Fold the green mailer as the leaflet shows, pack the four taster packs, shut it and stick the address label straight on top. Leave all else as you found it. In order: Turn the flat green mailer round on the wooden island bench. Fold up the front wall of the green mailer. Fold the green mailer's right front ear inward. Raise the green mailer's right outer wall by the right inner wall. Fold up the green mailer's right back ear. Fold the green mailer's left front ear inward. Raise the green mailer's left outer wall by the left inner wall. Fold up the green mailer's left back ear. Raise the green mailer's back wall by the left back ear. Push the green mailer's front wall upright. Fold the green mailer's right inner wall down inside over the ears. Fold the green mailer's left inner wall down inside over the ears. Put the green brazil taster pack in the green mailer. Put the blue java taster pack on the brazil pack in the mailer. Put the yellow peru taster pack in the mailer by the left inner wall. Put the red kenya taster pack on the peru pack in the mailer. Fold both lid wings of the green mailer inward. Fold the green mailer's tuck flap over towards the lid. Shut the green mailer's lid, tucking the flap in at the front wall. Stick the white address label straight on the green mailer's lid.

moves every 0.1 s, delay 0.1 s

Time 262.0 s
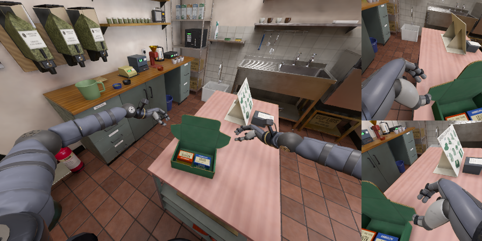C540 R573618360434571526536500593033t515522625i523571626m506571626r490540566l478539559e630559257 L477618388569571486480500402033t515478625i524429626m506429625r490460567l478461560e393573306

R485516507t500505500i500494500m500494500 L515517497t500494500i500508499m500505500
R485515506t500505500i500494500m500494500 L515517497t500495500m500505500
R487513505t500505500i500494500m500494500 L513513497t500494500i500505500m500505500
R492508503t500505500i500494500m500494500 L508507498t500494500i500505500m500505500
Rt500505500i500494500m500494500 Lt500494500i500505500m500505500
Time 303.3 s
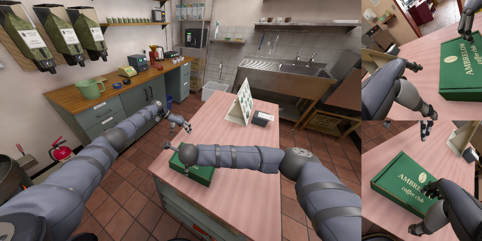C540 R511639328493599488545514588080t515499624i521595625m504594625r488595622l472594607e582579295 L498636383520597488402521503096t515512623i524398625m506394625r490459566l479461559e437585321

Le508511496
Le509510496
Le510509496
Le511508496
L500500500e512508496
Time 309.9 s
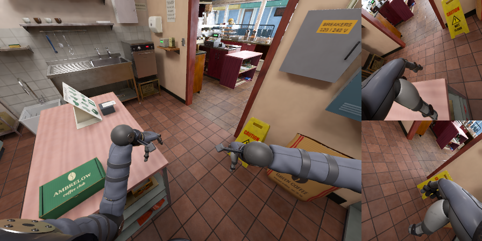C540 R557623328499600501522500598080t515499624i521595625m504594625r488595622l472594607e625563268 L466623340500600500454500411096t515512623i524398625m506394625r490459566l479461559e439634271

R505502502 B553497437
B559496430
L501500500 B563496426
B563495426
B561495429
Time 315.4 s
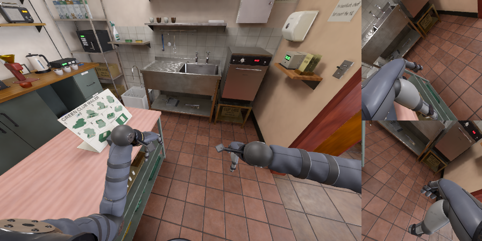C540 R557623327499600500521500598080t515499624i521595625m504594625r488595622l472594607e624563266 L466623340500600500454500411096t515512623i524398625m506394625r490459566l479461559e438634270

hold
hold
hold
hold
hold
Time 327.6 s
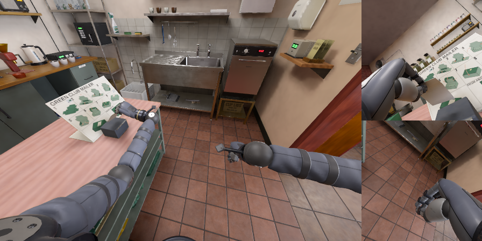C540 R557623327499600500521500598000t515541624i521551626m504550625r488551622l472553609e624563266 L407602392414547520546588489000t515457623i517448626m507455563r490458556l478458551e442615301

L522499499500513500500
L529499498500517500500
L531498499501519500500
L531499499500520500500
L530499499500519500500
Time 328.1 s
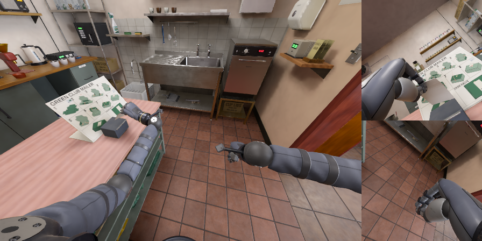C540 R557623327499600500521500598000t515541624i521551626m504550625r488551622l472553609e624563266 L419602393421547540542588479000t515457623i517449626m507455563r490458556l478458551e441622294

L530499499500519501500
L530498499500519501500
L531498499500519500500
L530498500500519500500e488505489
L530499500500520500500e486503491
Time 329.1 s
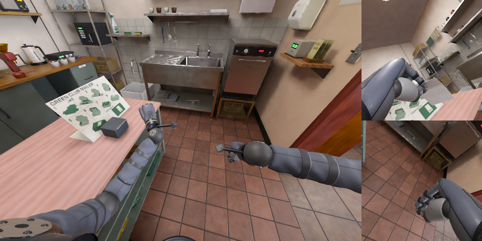C540 R557623327499600500521500598000t515541624i521551626m504550625r488551622l472553609e624563266 L454600394467547582517588456000t515457623i517449626m507455563r490457556l478458551e430628281

L529498501500519500500
L529498501500520500500
L530498501500520499500
L529498501500519499500e485490508
L529498502500519500500e484488511
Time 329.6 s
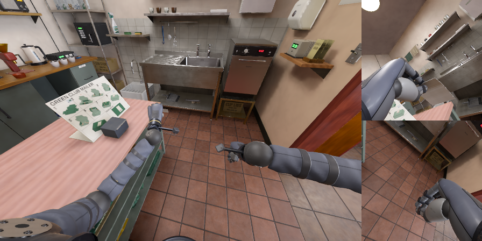C540 R557623327499600500521500598000t515541624i521551626m504550625r488551622l472553609e624563266 L471599395499547588501588453000t515457623i517449626m507455563r490457556l478458551e424626282

L529499502500519500500e486487512
L529499502500520500500
L529498502500520500500
L530498502500519500500
L530498502500519500500
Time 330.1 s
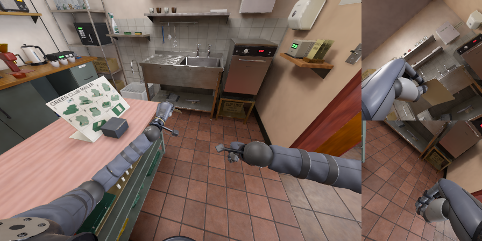C540 R557624327499600500521500598000t515541624i521551626m504550625r488551622l472553609e624563266 L489599396530547583484588456000t515457623i517449626m507455563r490457556l478458551e417619289

L530498503500520500500
L530498503500520500500
L530499503500519500500
L530499503500519500500
L530498503500519500500
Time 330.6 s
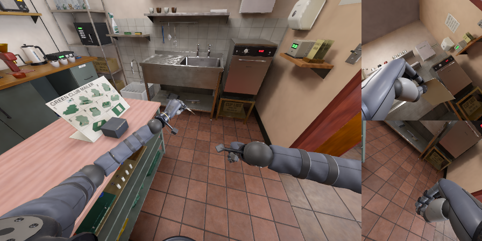C540 R557624327500600500521500598000t515541624i521551626m504550625r488551622l472553609e624563266 L506598397557547568470588465000t515457623i517449626m507455563r490457556l478458551e417609300

L530497503500519500500
L529498503499518500500
L526499503499516500500
L515499502500510500500
L505499500
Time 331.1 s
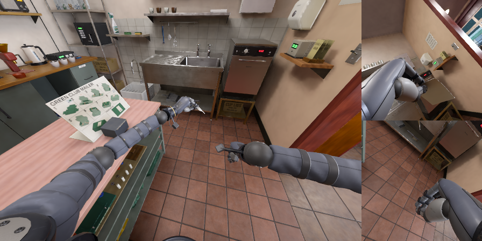C540 R557624327500600500521500598000t515541624i521551626m504550625r488551622l472553609e624563266 L523597398576547545460588476000t515457623i517449626m507455563r490457556l478458551e426598312

hold
hold
B499500499
B494500493
B484500482
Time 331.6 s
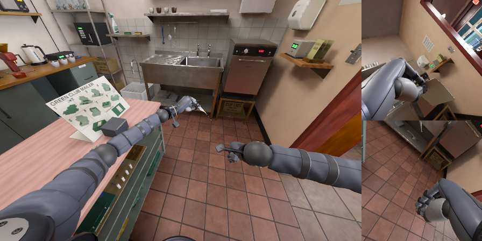C540 R557624327499600500521500598000t515541624i521551626m504550625r488551622l472553609e624563266 L524597398578547542459588478000t515457623i517449626m507455563r490457556l478458551e427598313

B473501468
R501498495 L501496496 B462502455
L502497496 B452502446
L502498497 B444503439
B439504432
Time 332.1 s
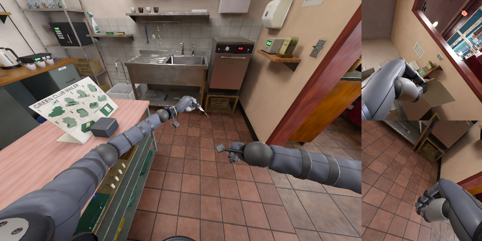C540 R557624327499600500521500598000t515541624i521551626m504550625r488551622l472553609e624563266 L524597398578547542459588477000t515457623i517449625m507455563r490457556l478458551e427598312

Lt507468481 B435504427
R500499499 L500499499 B434504427
R500499499 B434505427
L499500500500501500500 B437504429
B442504436
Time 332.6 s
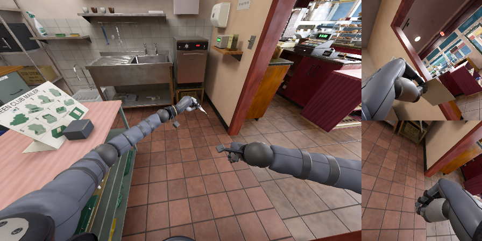C540 R557624327499600500521500598000t515541624i521551626m504550625r488551622l472553609e624563266 L524597398577547542459588478000t515457623i517449625m507455563r490457556l478458551e427598313

R498500501 B449503443
B457503452
B466502465
R499501502 L498502502 B477501477
B489501490
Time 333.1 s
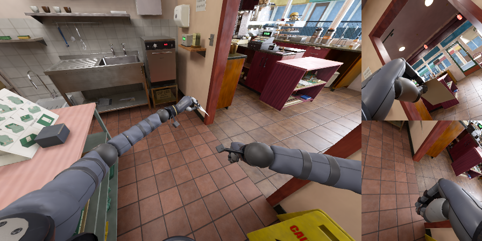C540 R557623327499600501521500598000t515541624i521551626m504550625r488551622l472553609e624563267 L525597398578547542459588478000t515457623i517449625m507455563r490457556l478458551e427597314

R498501504 L497502503 B495501501
B490501512
B479500524
L498496496 B467500538
R497496495 L496495495501499500500 B458499550
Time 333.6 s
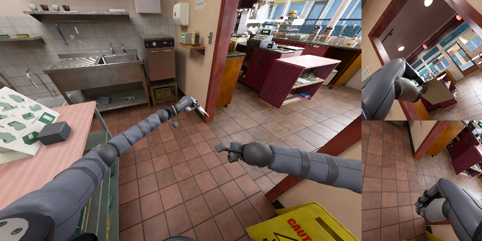C540 R556624327499600499521501598000t515541624i521551626m504550625r488551622l472553609e623563264 L524598397578547541458588477000t515457623i517449625m507455563r490457556l478458551e426597311

B450498560
L498500500 B444497569
L499500500 B438496575
B434495579
R499499498 B432494580
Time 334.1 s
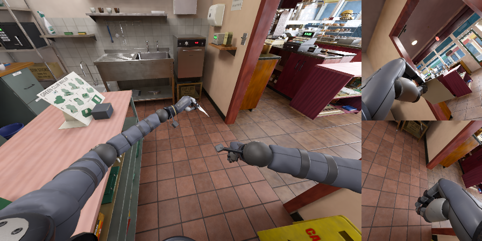C540 R556624327499600500521500598000t515541624i521551626m504550625r488551622l472553609e623563266 L523598398577547542458588477000t515457623i517449625m507455563r490457556l478458551e426597312

B432494580
B433494576
B437495572
B441495565
Lt507468482i509541472 B447496558
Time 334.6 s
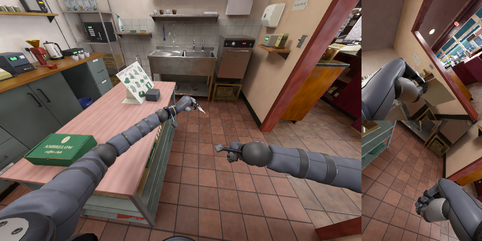C540 R556624328500600500521500598000t515541624i521551626m504550625r488551622l472553609e624563267 L523597398577547542459588478000t515457623i517449625m507455563r490457556l478458551e427597313

R501500500 B455497549
R502500500 L502501501 B464497538
L503502502 B473498528
L503502502 B484498515
R502501501 L504501501 B494499505
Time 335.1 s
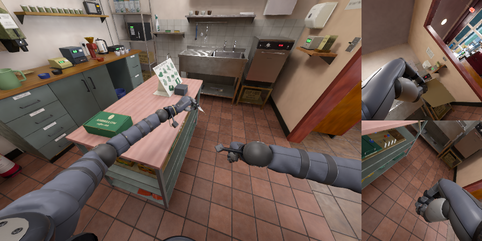C540 R557623328500600500521500598000t515541624i521551626m504550625r488551622l472553609e624563267 L523597398577547543459588478000t515457623i517449625m507455563r490457556l478458551e427597313

B502499507
B507499518
L498501502 B511499532
L496500501 B514499544
B518500554
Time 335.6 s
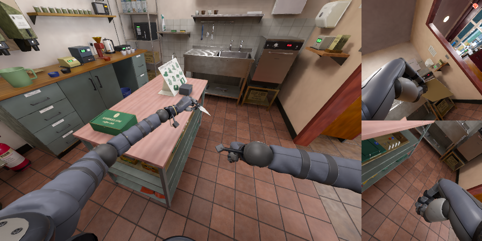C540 R556624327499600500521500598000t515541624i521551626m504550625r488551622l472553609e623563267 L524597398577547543458588478000t515457623i517449625m507455563r490457556l478458551e426597313

R499500501 L499500500 B521500563
R499501501 L499501501 B524500570
B526501577
B528501584
L498500500 B529502588
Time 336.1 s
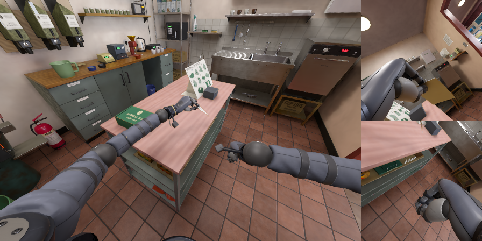C540 R556624327499600500521500598000t515541624i521551626m504550625r488551622l472553609e623563267 L523597398577547543458588478000t515457623i517449625m507455563r490457556l478458551e426597313

B529502589
B529502588
R499499500 B528502585
B527502581
B525502575
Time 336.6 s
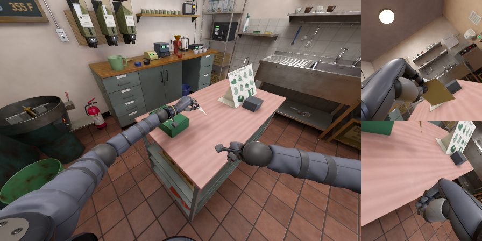C540 R556624327499600500521500598000t515541624i521551626m504550625r488551622l472553609e623563267 L523597398577547542459588478000t515457623i517449625m507455563r490457556l478458551e426597313

B523502567
R501500499 L501499499 B520502558
B516502546
B512501534
R501499498 L501499498 B508501522
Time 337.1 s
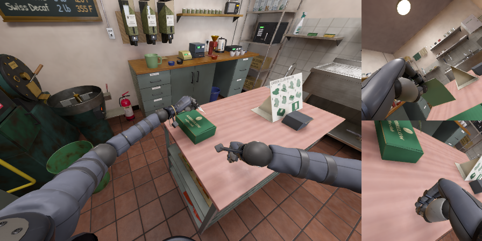C540 R556624327500600500521500598000t515541624i521551626m504550625r488551622l472553609e624563266 L523597398577547542459588478000t515457623i517449625m507455563r490457556l478458551e426597312

L502499498i510541471 B504501510
R501499498 L503499499
L502499499
hold
hold
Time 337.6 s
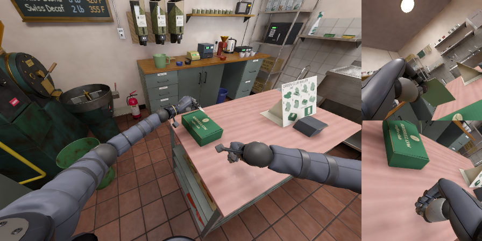C540 R557624327500600500521500598000t515541624i521551626m504550625r488551622l472553609e624563266 L524597398577547542459588478000t515457623i517449625m507455563r490457556l478458551e427597313

hold
hold
hold
Ri499498500 B500500500
Rt500493502i500509502m499506502r500498498
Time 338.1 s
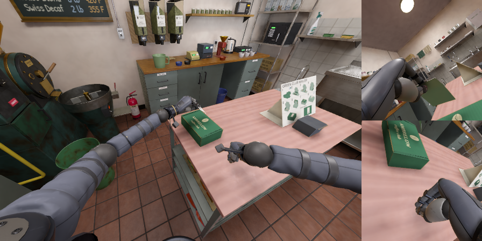C540 R557624327499600500521500598000t515541624i521551626m504550625r488551622l472553609e624563266 L524597398577547542459588478000t515457623i517449625m507455563r490457556l478458551e427597313

Rt500478503i501524503m499519504r502488486l504494496
Rt500459502i503547500m500538504r503483465l510483480
Rt501460499i502547497m502546499r502490457l508485462
Rt501470496m503532497r500503465l502495462 Lt507469482i510540471
Rt500483496r499506482 Lt507470482
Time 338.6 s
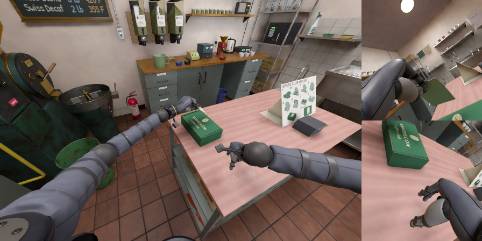C540 R557624327499600500521500598070t515504627i523592628m504588629r491534585l481536587e624563266 L524597398577547542459588478000t515457623i517449625m507455563r490457556l478458551e427597313

Rt500492498m501507498l500502490 Li510539472
Rr500501497l500500497 Lt507470481i510538472
Rm500503499l500500498 Lt507470482
R500498504t500504501i500495500m500496499l500501497 L501501500t507469482i510538472
R498495515501499500500 L504503501498499499500t507469483i510538473
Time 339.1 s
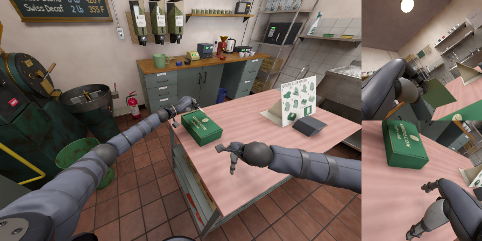C540 R557624327499600500521500598096t515488623i523605625m506606626r490540566l479538562e624563266 L524597398577547543459588478000t516459622i517451625m507455563r490457556l478458551e427597313

R496491528503499499500t500505501i501496500m500495500 L506506503497498499500
R496488539504498499500t500506501i501501499m500494501 L507507503497498499500t507468483i510539472
R495486546504497499500t500506500i501503498m500494500e486492519 L506506503497498498500t507469483i510538472
R495485547505498499500i500504498m500495500 L506506503497498498500t507468483i510539472
R494485547505498499500t500503500i500504498m500495500 L506506503498498498500
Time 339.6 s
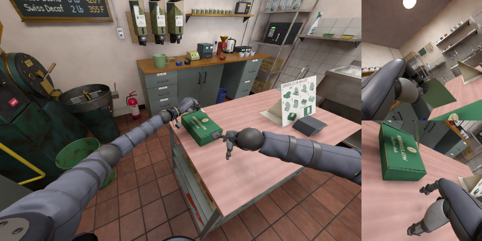C540 R555619343501600505518495598084t515497625i524595627m506597625r490540566l479539560e618561273 L527600399577547542461588473000t516458622i517451625m507455563r490457556l478458551e430599313

R494485547505498499500t500505500i500506498m500495500 L507506503498499499500
R494485547505498499500i500509498m500495500e479495520 L507507503497498499500
R495485547505497499500t500504500m500495500e479494519 L507506502497498498500
R495486544505497499500t500504500m500495500e479496517 L506505501498499499500
R496489537504498500500t500504500m500495500e481499514 L503502501499499500500t507468483i510541471
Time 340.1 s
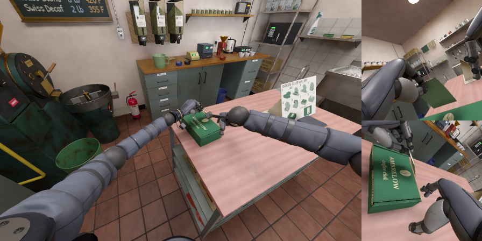C540 R551610369502599513514487598076t515503625i523600626m506589625r490540566l479539560e607558284 L530603401577547543465588467000t516458622i517450625m507455563r490457556l478458551e435601312

R497492526503499500500t500504500m500495500e486498510 L501499500
R499497512t500504500m500495500e493499505
Rt500504500m500495500
Rt500504500m500495500
Rt500503500m500495500
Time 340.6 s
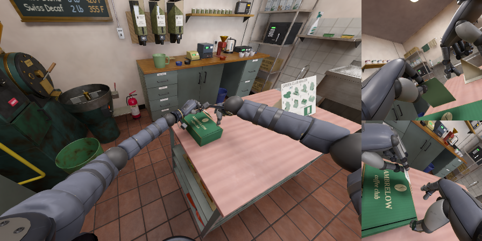C540 R550607381502599517512483598067t515509625i523602626m506581625r490540566l479539560e601557289 L531604401577547543465587466000t516457622i517449625m507455563r490457556l478458551e436601312

Rt500503500m500495500 L500500500t507470484
Rt500503500m500495500
Rt500503500m500495500
Rt500503500m500495500
Rt500503500m500495500
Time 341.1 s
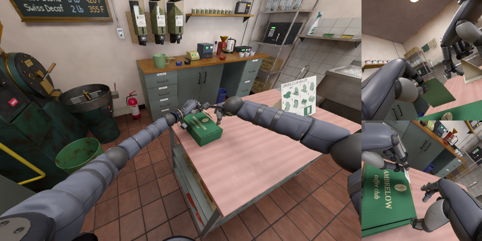C540 R550607381502599517512483598058t515514625i523602626m506573625r490540566l479539560e601557289 L531604401577547543465587466000t516457623i517449625m507455563r490457556l478458551e436601312

Rt500503500m500495500
Rt500503500m500495500
Rt500503500m500495500
Rt500503500m500495500
Rt499503500m500495500
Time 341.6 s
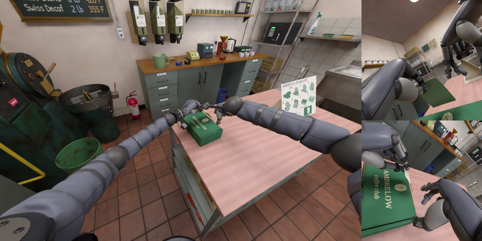C540 R550607381502599517512483598050t516518625i523602626m506565625r490540566l479539560e601558289 L531604401577547543465587466000t516457623i517449625m507455563r490457556l478458551e436601312

Rt499503500m500495500
Rt500503500m500495500
Rt500503500m500495500
Rt500504500m500495500
Rm500495500
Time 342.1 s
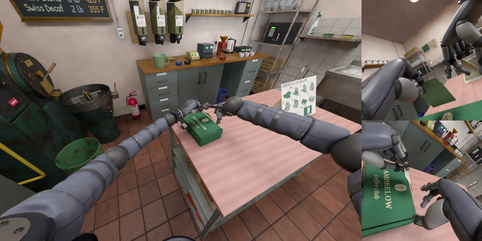C540 R550607381502599517512483598042t515523625i523602626m506557626r490540566l479539560e601558289 L531604401577547543465587466000t516457623i517449625m507455563r490457556l478458551e436601312

Rt500504500m500495500 L499502499
Rt500504500 L496508497
Rt500504500 L492515496
Rt500504500 L489518494
R499501501t500504500 L488519493i510543469
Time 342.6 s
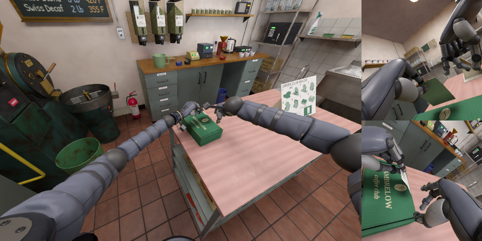C540 R550607381502599517512483598033t515528625i523602626m506551626r490540566l479539560e601558289 L529607400577547543465587466000t516457623i517449625m507455563r490457556l478458551e435603311

R495504508t500504500 L488518494
R492507515t500504500 L489517495
R489509520t500504500 L490518496
R488510521t500504500 L492517497
R488510522t500504500 L494516496
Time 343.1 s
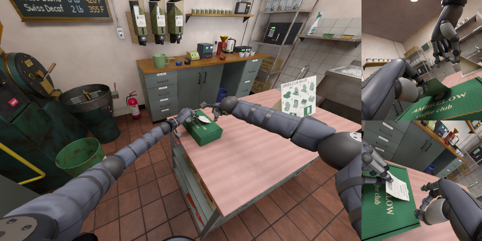C540 R547610387502599517512483598027t515534625i523602626m506550626r490540566l479539560e595559292 L523617397577547543465587466000t516457623i517449625m507455563r490457556l478458551e432609306

R489509521t500504500 L495513496
R490509519t500504500 L497508498
R491507516t500504500 L499502500
R495504509t500501499i500501500m500499499
R499501503t501512495i500495501m500494496r500500499l500500499
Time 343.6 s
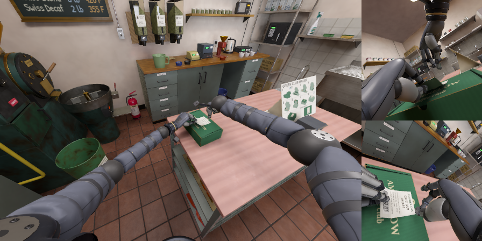C540 R541615397502599517512483598021t516540625i523602626m506551626r490540566l479539560e582563298 L521623396577547543465587466000t516457623i517449625m507455563r490457556l478458551e433611304

Rt499503500i500498500m500500499r499500500l500500499
Rt499501501i501497500m500501501r500500501l500500501
Ri501498499r500500501l500500501
Ri500497500m500499500 Lt506470485i510543469
Ri500497499
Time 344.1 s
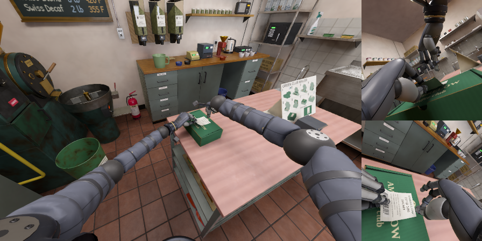C540 R541615398502599517512483598017t516542625i524597626m506552626r490540566l479539560e581563298 L521623396577547543465587466000t516457623i517449625m507455563r490457556l478458551e432611304

Ri500496500
Ri500496500
Ri500495500
Ri500495500
Ri500495500
Ri500495500
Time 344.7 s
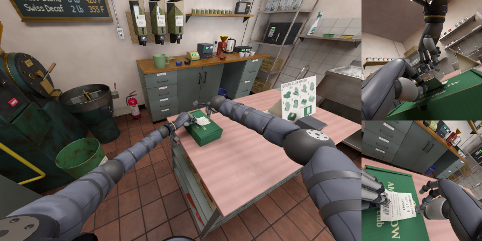C540 R541615398502599517512483598013t516542625i524589625m507551626r490540566l478539560e581563298 L521623396577547543465587466000t516457623i517449625m507455563r490457556l478458551e432611304

Ri500495500
Ri500495500
Ri500495500
Ri500495500
Ri500495500
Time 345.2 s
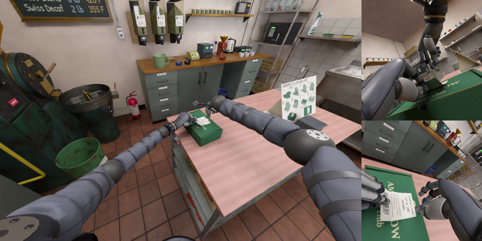C540 R541615398502599517512483598009t516542625i524581625m507551626r490540566l478539560e581563298 L521623396577547543465587466000t516457623i517449625m507455563r490457556l478458551e432611304

Ri500495500
Ri500495500
Ri500495500
R499501501i500495500
R498507505i500495500
